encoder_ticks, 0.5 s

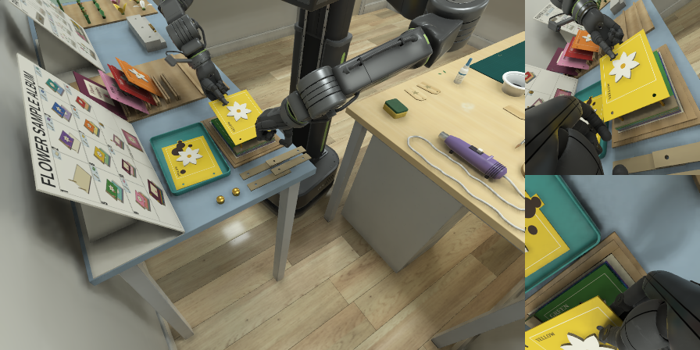R joints 57 20 -75 92 -99 64 -23, 460 107 884, -1 95 -30, -16 -30 -94, 0, tips 12 36 104, 20 43 106, 4 45 105, -9 36 47, -18 35 42. L joints 74 70 -88 90 120 -60 -71, 485 323 902, 0 0 -100, -22 97 0, 17, tips 14 -19 91, 14 -60 92, 5 -37 62, -9 -33 56, -18 -33 50. Torso joints 725. Base. Camera 845 656 1368, -45 -46 -77, -72 69 1
2698,2279,1199,3096,919,2771,1790,0,12,36,104,20,43,106,4,45,105,-9,36,47,-18,35,42,2888,2847,1046,3070,3416,1370,1242,17,14,-19,91,14,-60,92,5,-37,62,-9,-33,56,-18,-33,50,725,0,0,2048

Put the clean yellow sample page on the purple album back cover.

2683,2280,1194,3083,916,2756,1771,0,20,70,82,15,24,95,4,30,95,-9,36,47,-18,35,42,2888,2847,1046,3070,3416,1370,1242,18,13,-18,91,14,-61,92,6,-37,62,-9,-33,56,-18,-33,50,725,0,0,2048
